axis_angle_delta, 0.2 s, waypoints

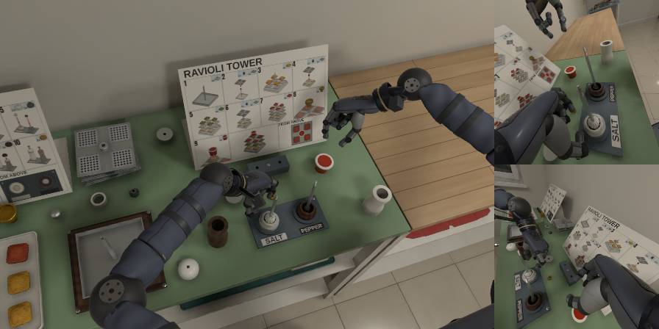R 601 -201 207, -29 35 -89, 77 64 0, 16, tips 15 25 124, 15 69 126, 6 43 74, -10 40 66, -21 39 59. L 538 6 77, -28 -12 -95, -48 88 2, 24, tips 17 -20 106, 17 -74 108, 6 -44 74, -10 -39 65, -21 -39 59. Base. Camera 158 266 1015, 46 -24 -85, -35 -93 7

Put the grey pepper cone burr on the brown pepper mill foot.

right position: 0.0 0.0 0.0; gripper: 1.5; thumb: 0.0 0.0 0.0; index: 0.0 0.0 0.0; middle: 0.0 0.0 0.0; ring: 0.0 0.0 0.0; little: 0.0 0.0 0.0
left position: 1.5 0.8 2.0; rotation: 0.76 -0.26 -0.60 0.1; gripper: 2.4; thumb: 0.0 0.0 0.0; index: 0.0 0.0 0.0; middle: 0.0 0.0 0.0; ring: 0.0 -0.1 0.0; little: 0.0 0.0 0.0
